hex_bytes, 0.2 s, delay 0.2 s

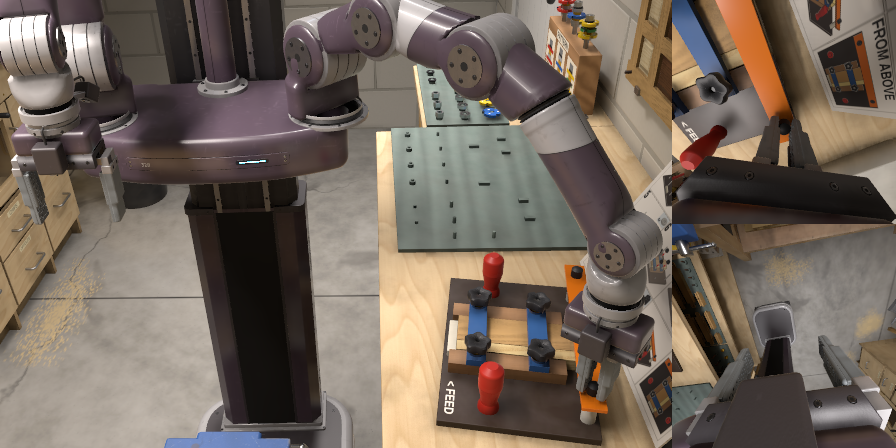R -363 468 784, 0 100 0, -100 0 1, 94. L 312 689 657, 0 100 -1, 75 -1 -66, 17. Base. Camera 1630, -2 54 84, 100 4 0

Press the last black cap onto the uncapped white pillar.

80080080080080080000080080180080E8097FFA9E800800800
